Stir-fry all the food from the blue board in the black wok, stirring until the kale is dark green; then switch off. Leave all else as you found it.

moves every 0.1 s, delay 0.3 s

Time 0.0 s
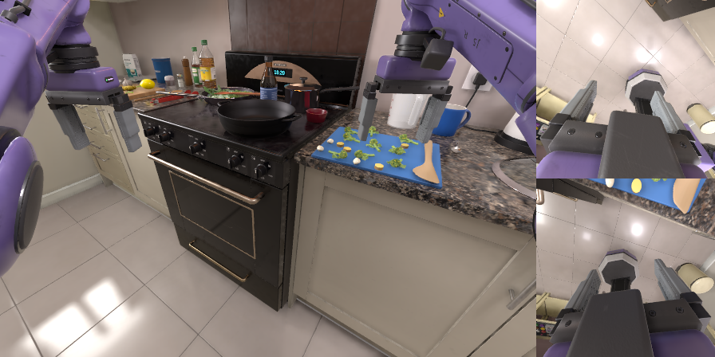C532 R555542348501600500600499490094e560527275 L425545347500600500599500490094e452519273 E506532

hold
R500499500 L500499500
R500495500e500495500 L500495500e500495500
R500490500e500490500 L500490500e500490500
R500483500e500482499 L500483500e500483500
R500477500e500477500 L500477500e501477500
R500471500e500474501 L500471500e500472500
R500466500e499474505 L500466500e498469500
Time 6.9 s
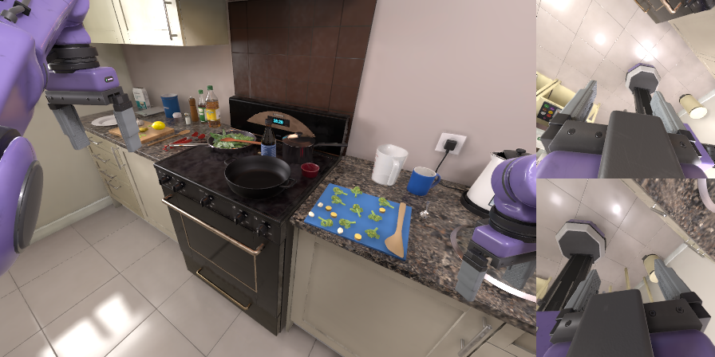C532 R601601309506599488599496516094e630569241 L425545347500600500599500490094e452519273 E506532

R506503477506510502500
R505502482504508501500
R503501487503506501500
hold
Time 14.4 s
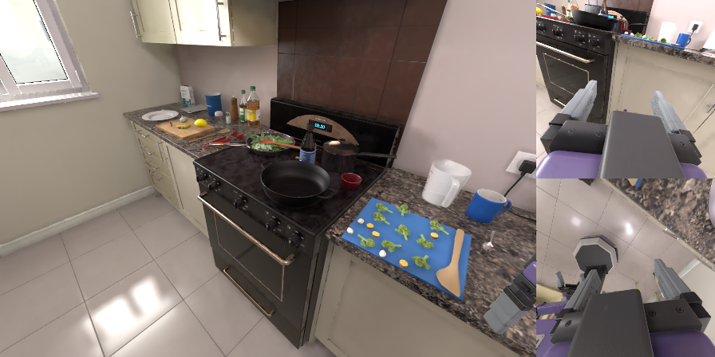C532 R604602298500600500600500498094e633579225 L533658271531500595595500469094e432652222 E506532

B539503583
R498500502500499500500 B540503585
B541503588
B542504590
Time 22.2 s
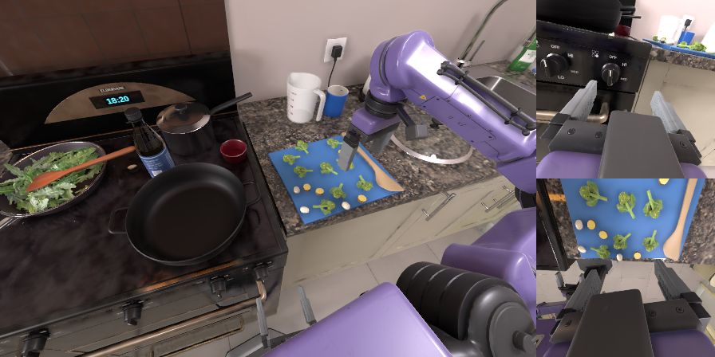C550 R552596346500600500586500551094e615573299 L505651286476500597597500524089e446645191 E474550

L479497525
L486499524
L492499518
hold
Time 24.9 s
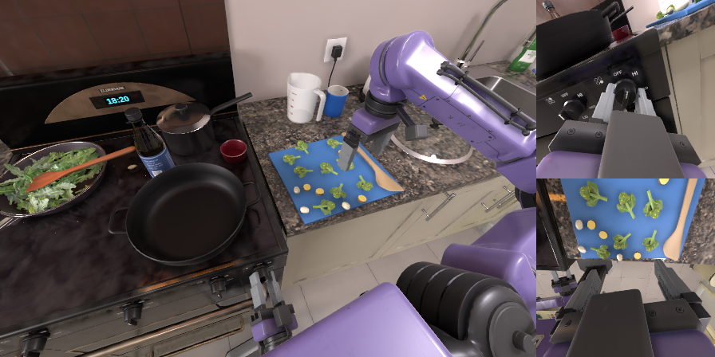C550 R552596346500600500586500551094e615573299 L494650297472500596572566521037e440647197 E474550

hold
hold
L500500500500500500519
hold
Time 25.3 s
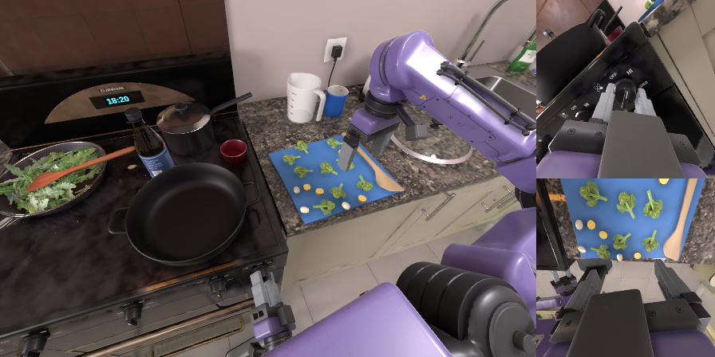C550 R552596346500600500586500551094e615573299 L494650297472500596562577518037e440647197 E474550

hold
hold
L500499499
L502500492
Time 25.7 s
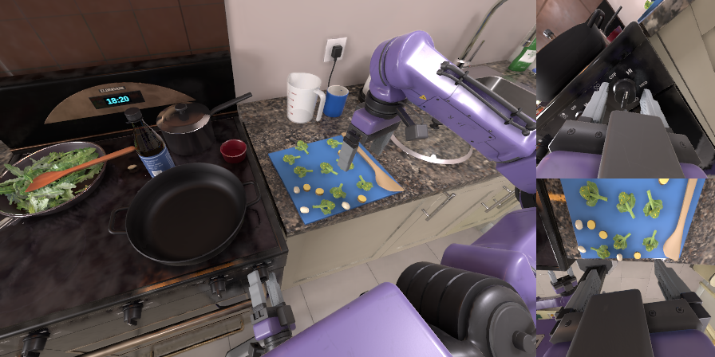C550 R552596346500600500586500551094e615573299 L494650297472500596562577518056e440647197 E474550

L504500484
L508500472
L510500465e500497483
L509499470
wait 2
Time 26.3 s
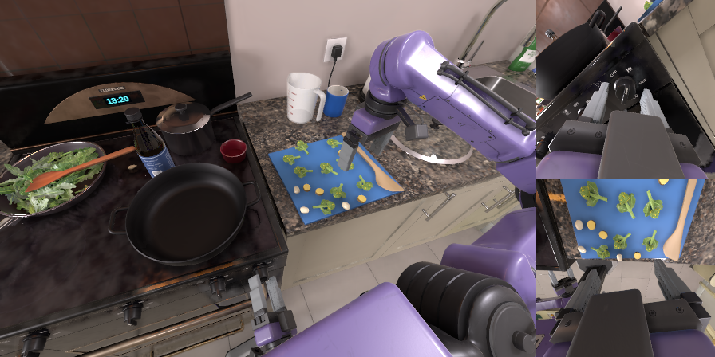C550 R552596346500600500586500551094e615573299 L495650292472500596562577518056e440646194 E474550

hold
hold
hold
R486517501500492500460
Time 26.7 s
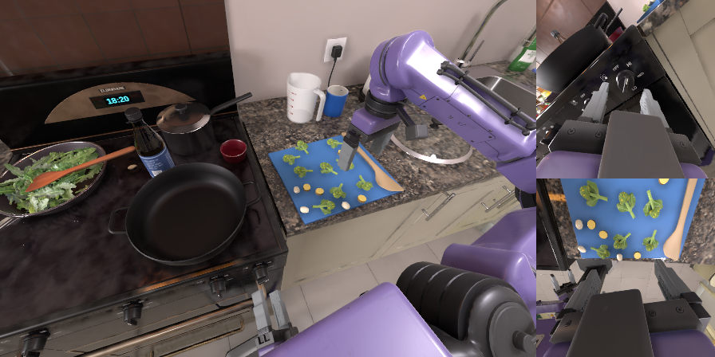C550 R552596346500600500586500551094e615573299 L497650286472500596562577518056e440646192 E474550

R473535503500485500460
R462553505500479500466
R459561506501477500500
R462562505501479501500
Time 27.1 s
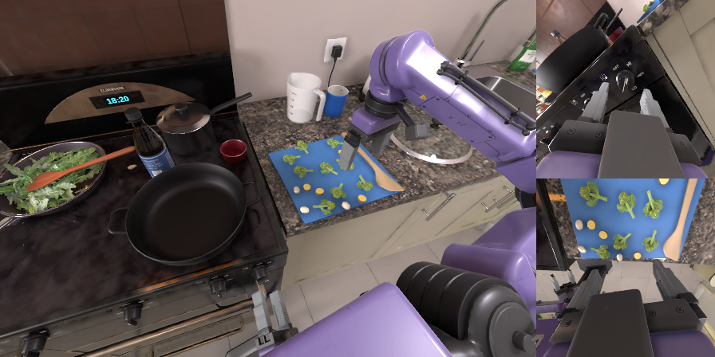C550 R551598346500600500584500554058e614572300 L497650286472500596562577518056e440646192 E474550

R468558503501481501500
R478542502501487501500 L500500499
R488525501
hold
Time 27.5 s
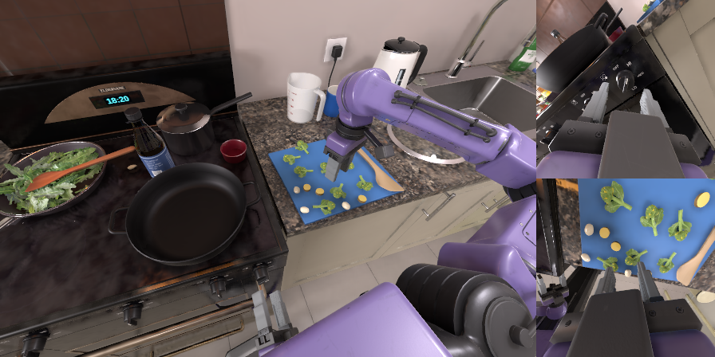C550 R540615347501600499571500571039e610571305 L497650286472500596562577518056e440646192 E474550

hold
hold
hold
R499510500
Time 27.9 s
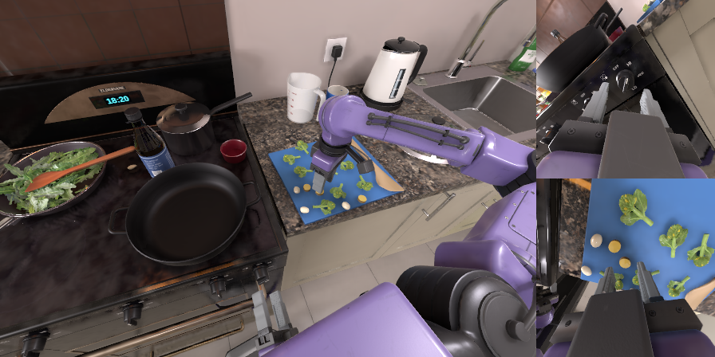C550 R535623348500600500564500577039e609571307 L497650286472500596562577518056e440646192 E474550

R499519500
R499525500500501500500
R499524500
R500517500
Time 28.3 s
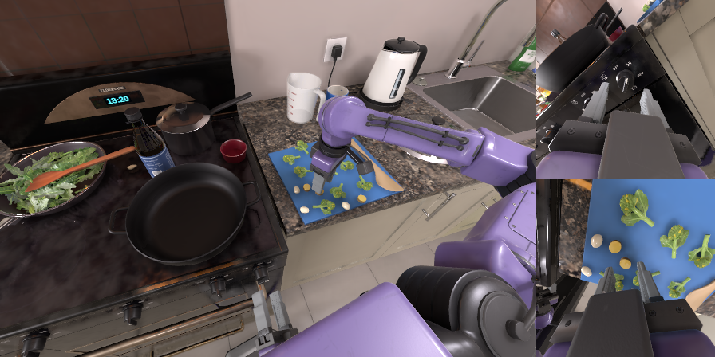C550 R535624348500600500564500577039e609571307 L497650286472500596562577518056e440646192 E474550

hold
L500500500
R500501500500500500497
R499500500500500500496
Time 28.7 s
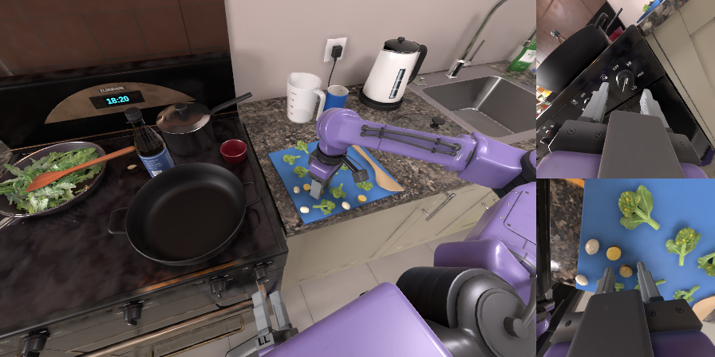C550 R535631348500600500565500576039e609572307 L497650286472500596562577518056e440646192 E474550

hold
R499500500500500500497
hold
R500499500500500500497
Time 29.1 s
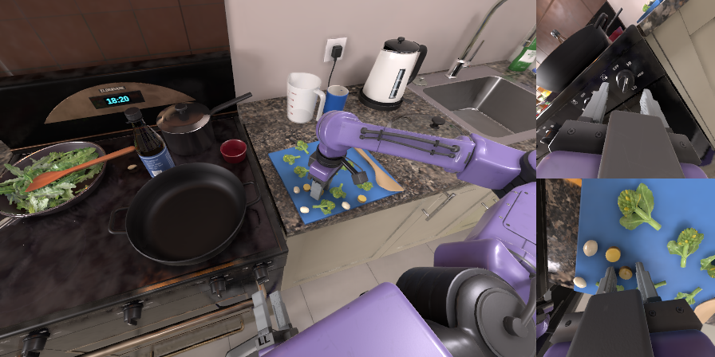C550 R535632348500600500565500576035e609572308 L497650286472500596562577518056e440646192 E474550

hold
R500499500500500500497
hold
R500500499500500500497
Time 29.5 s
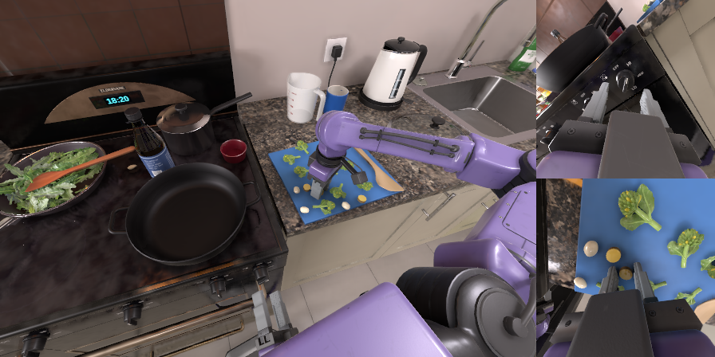C550 R535632348500600500565500576029e609572308 L497650286472500596562577518056e440646192 E474550

hold
R500500499500500500497
R500500500
R500500500500500500497
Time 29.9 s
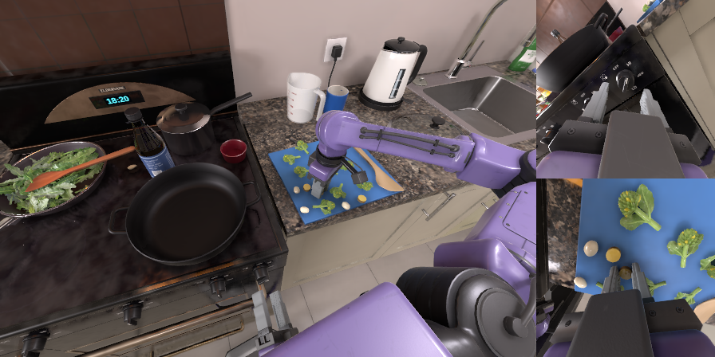C550 R535632348500600500565500576023e609572307 L497650286472500596562577518056e440646192 E474550

hold
hold
R500500500500500500496
R500500500500500500508
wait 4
R496490499500499500500
R491480497
R481465494500497500500
R472456491500496500500
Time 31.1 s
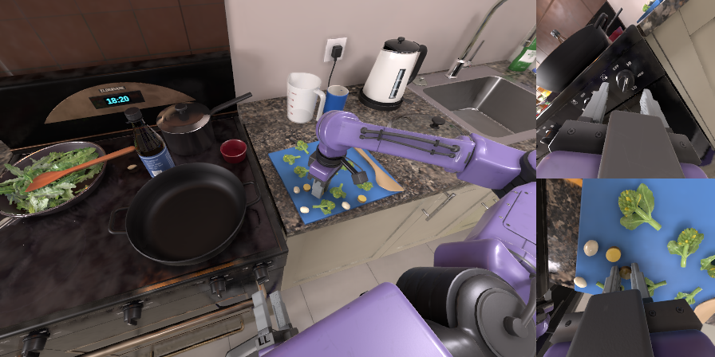C550 R535632348500600500565500576021e609572308 L497650286472500596562577518056e440646192 E474550

R462452488500495500500
R455453485500495500500e470476526
R448457482500495500500
R443463480500496500500
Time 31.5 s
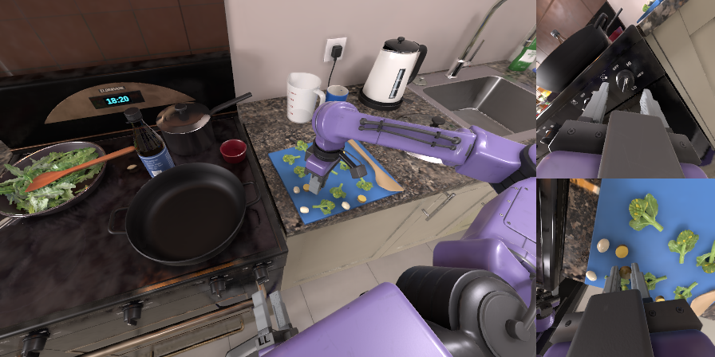C550 R530622346500600500563500578021e605568311 L497650286472500596562577518056e440646192 E474550

R438471479500496500500
R435479478500495500500
R433488477500495500500e443476525
R432497477500495500500e440481523
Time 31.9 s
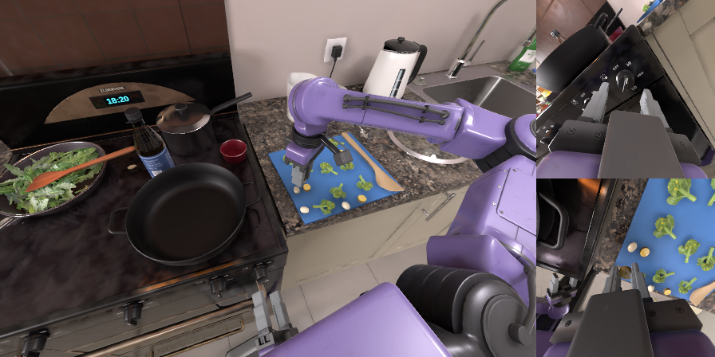C550 R514609341500600500559500581021e593559320 L497650286472500596562577518056e440646192 E474550

R433507477500495501500e439490521
R435518479500495501500e439497519
R440531481500495501500
R447542483500495501500
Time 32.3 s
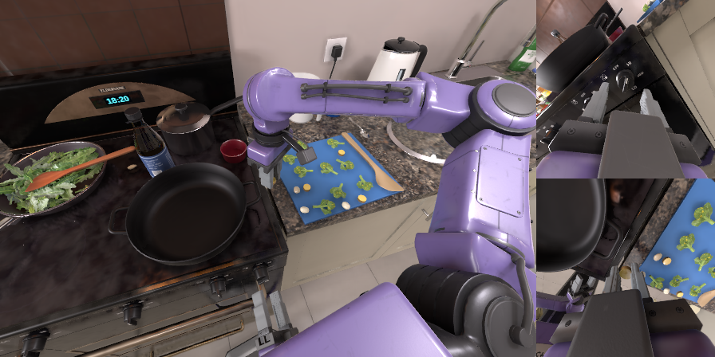C550 R495605334501600500555499584021e576552327 L497650286472500596562577518056e440646192 E474550

R459551486500496501500
R470554489500496501500e468526510
R481549493500496501500e479526508
R489541496500496501511e486524506
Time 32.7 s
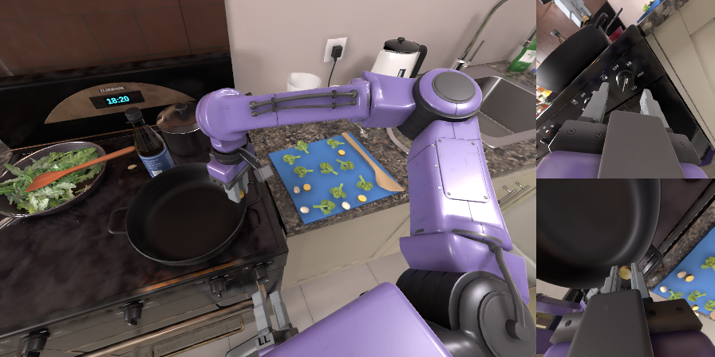C550 R477614329501600500550499586021e559554332 L497650286472500596562577518056e440646192 E474550

R494527499e494516504
hold
R499507500
hold
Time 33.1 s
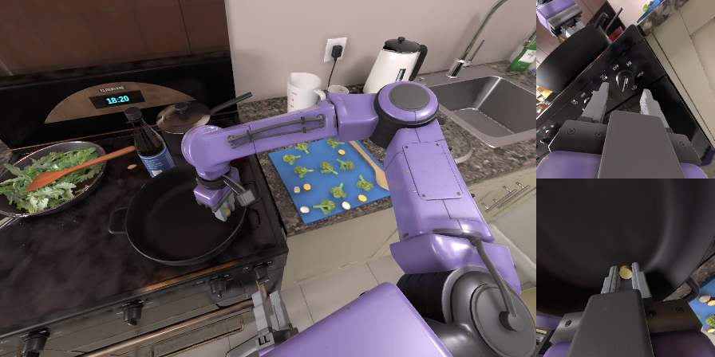C550 R471628326501600500547500588032e553560334 L497650286472500596562577518056e440646192 E474550

hold
hold
hold
R501489500500499500500
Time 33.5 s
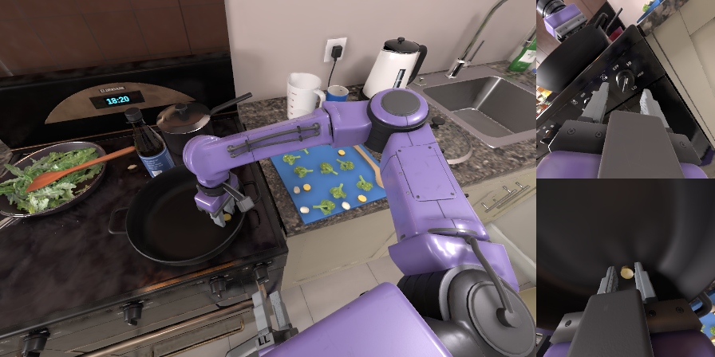C550 R470631326500600500546500589032e553562334 L497650286472500596562577518056e440646192 E474550

R503477500500498500500
R507460501500497500500e511483496
R513449501500496500505
R525442502500495500500
R538442504500494500500
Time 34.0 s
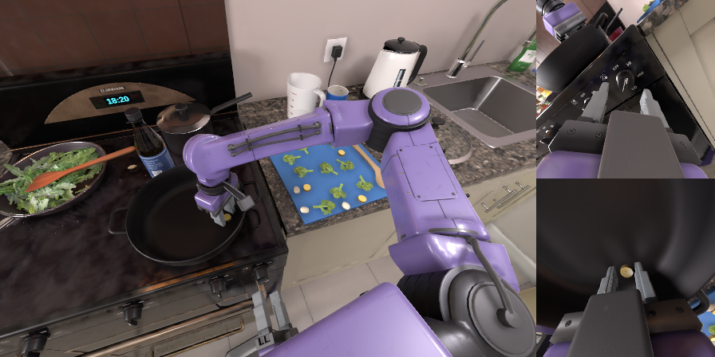C550 R471627326500600500545500589032e554559333 L497650286472500596562577518056e440646192 E474550

R553451505500494500500e555485485
R565464506500494500500e565496482
R573484507499494500500e571512480
R577501507499494499500
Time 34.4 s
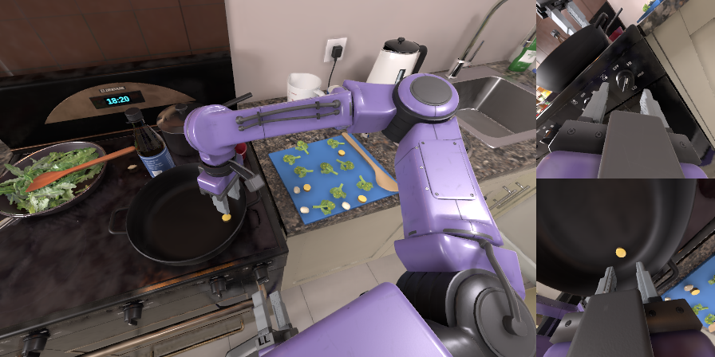C550 R478611327500600500541500591037e565552330 L497650286472500596562577518056e440646192 E474550

R576519507499493499500
R572531506500494499500
R562540505500494499500
R552543504500494499500
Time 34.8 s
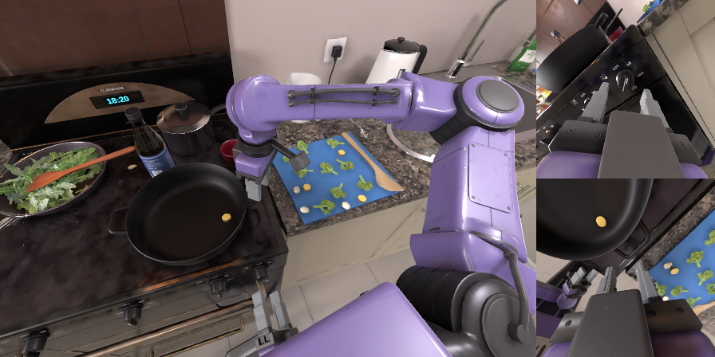C550 R499605329499600500535500594037e586556324 L497650286472500596562577518056e440646192 E474550

R538541503500494499500
R526534502
R515523501500497499500
hold
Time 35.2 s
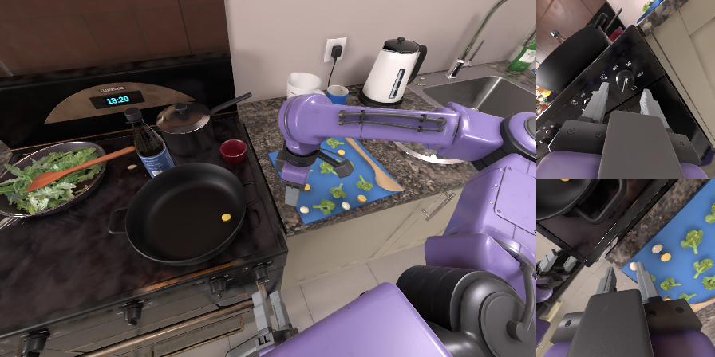C550 R517616331499600500529500596037e601566315 L497650286472500596562577518056e440646192 E474550

hold
hold
hold
hold
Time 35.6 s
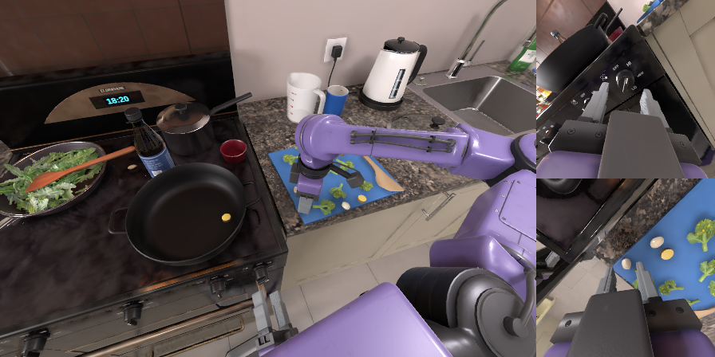C550 R522623332500600500526500597037e604569312 L497650286472500596562577518056e440646192 E474550

R500509500500502500500
R500518500500504500500
R500524500500505500500
R500523500500505500500
R500517500
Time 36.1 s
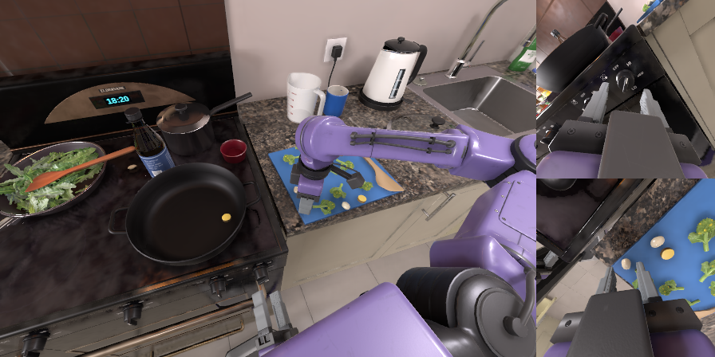C550 R523625332500600500526500596037e604569312 L497650286472500596562577518056e440646192 E474550

hold
hold
R500501500500500500497
R500500500500500500496
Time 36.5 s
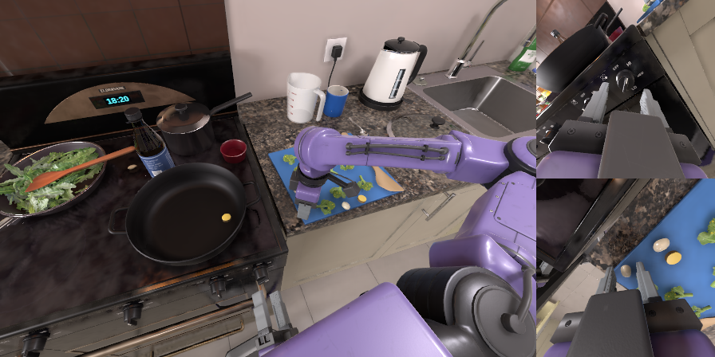C550 R523631332500600500531500595037e604570313 L497650286472500596562577518056e440646192 E474550

hold
R500500500500500500497
hold
R500500500500500500497
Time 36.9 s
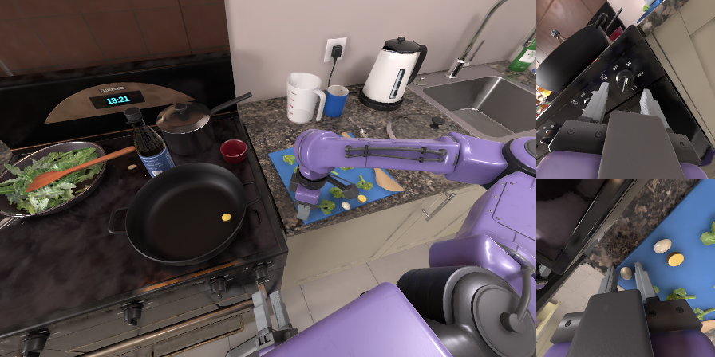C550 R523632332500600500531500595033e604570313 L497650286472500596562577518056e440646192 E474550

hold
R500500500500500500497
hold
R500500500500500500497
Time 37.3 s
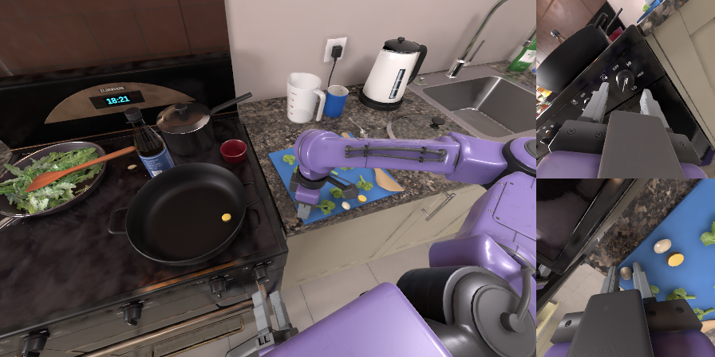C550 R523632332500600500531500595027e604570313 L497650286472500596562577518056e440646192 E474550

hold
R500500500500500500497
hold
R499500500500500500497
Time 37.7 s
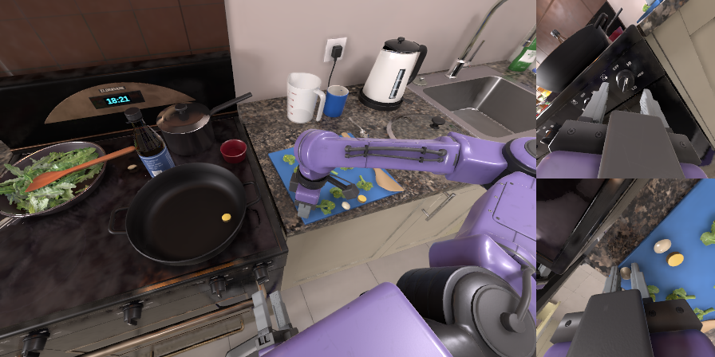C550 R523632332500600500531500595021e604570313 L497650286472500596562577518056e440646192 E474550

hold
hold
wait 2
R497490499
R493479497500499500500e496496504
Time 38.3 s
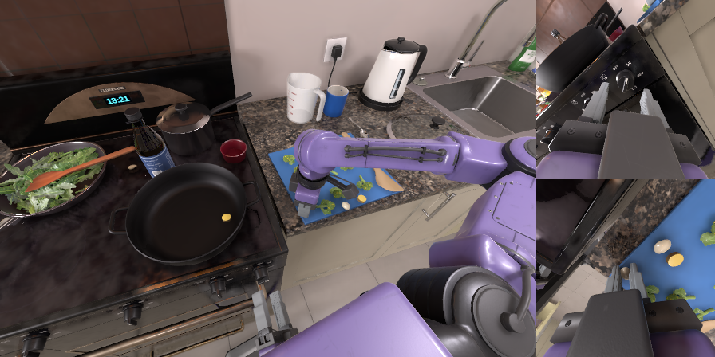C550 R522632332500600500531500595016e604570313 L497650286472500596562577518056e440646192 E474550

R484464495e489490510
R475454493500498500500
R465450490
R456451488500498500500
R449458485500498500500
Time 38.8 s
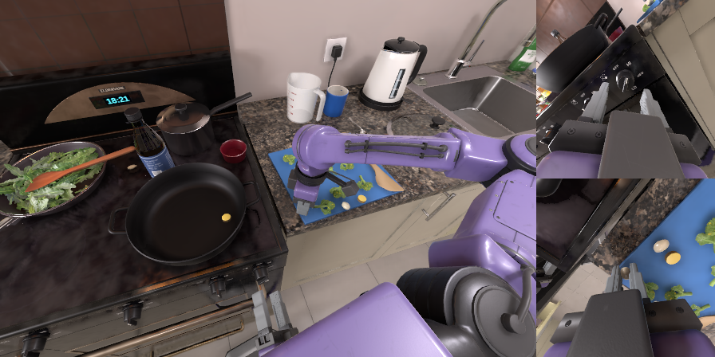C550 R520625331500600500530500595016e601568315 L497650286472500596562577518056e440646192 E474550

R443465483500498500500e446469527
R438476482500498500500
R435486481500498500500
R434500480
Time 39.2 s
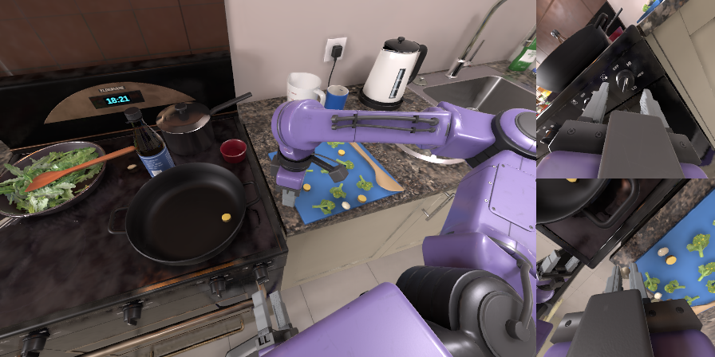C550 R507611328500600500529500596016e589558323 L497650286472500596562577518056e440646192 E474550

R435512480500498501500e434492517
R441527482500498501500e438504515
R448539485e444515513
R459548488500498501500e455522511
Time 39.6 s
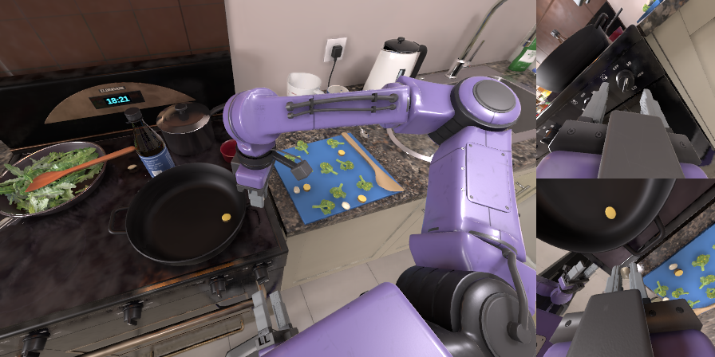C550 R488607322501600500527500596016e569552329 L497650286472500596562577518056e440646192 E474550

R469553491500498501500e465526509
R480549494500498501500e476526507
R488541497500498501511e485522505
R495527499e493515503
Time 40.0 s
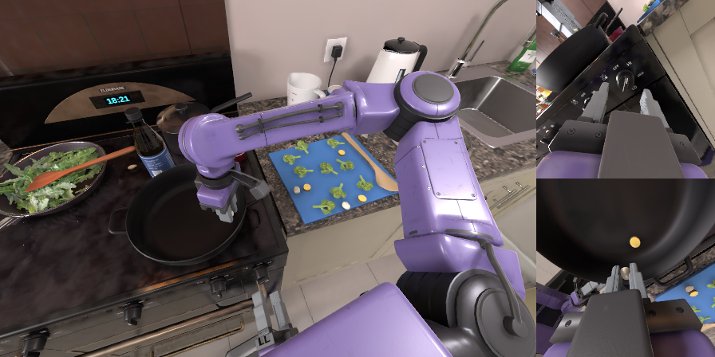C550 R473618317501600500525500597016e554556333 L497650286472500596562577518056e440646192 E474550

R498515500e498510502
hold
hold
R500501500
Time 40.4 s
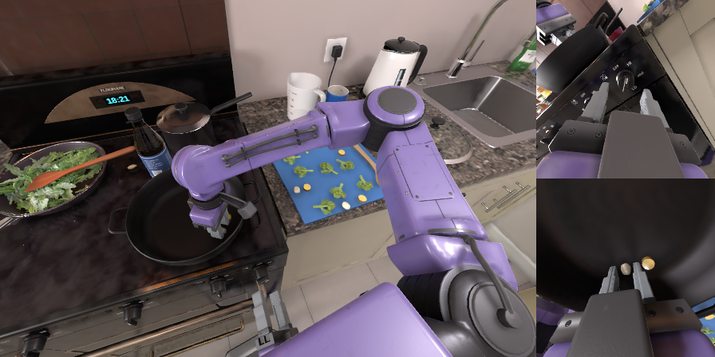C550 R469629316500600500523500597027e550561334 L497650286472500596562577518056e440646192 E474550

hold
hold
R502489501
R504478502
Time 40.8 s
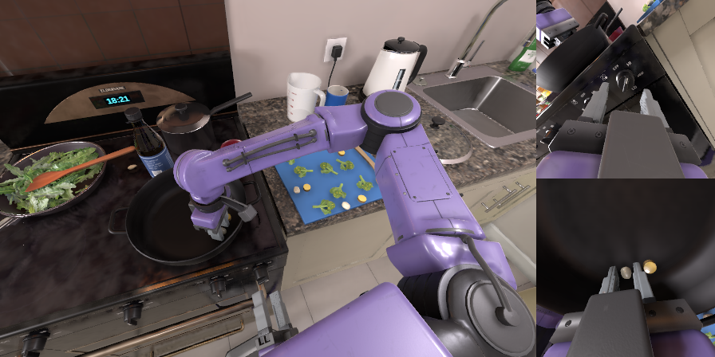C550 R469631316500600500523500597027e550562334 L497650286472500596562577518056e440646192 E474550

R510462506500499500500
R518453510500498500512e523478494
R529449517e536481493
R540452524500498500500e546486491
R550460530e554492489
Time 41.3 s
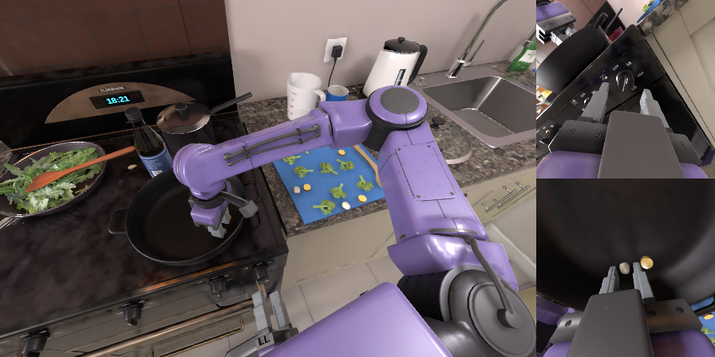C550 R471624317500600500523500597027e554557333 L497650286472500596562577518056e440646192 E474550

R557470534500498500500e559499486
R561482536e561507484
R563492538500498499500e560514482
R564502539500498499500e557519480
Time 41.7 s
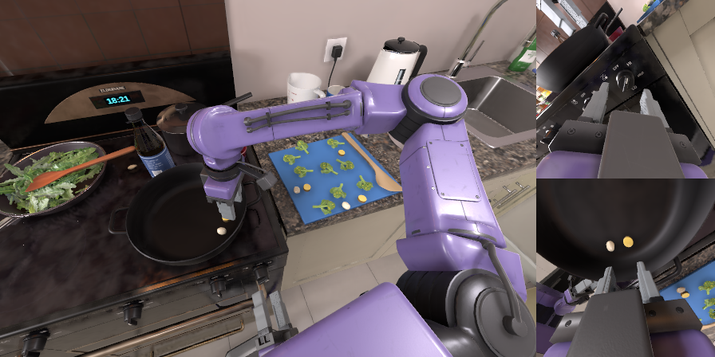C550 R482610324499600500521500598039e568554330 L497650286472500596562577518056e440646192 E474550

R564510539500498499500e554523478
R563519538500498499500e549526477
R561526536500498499500
R556532533500498499500
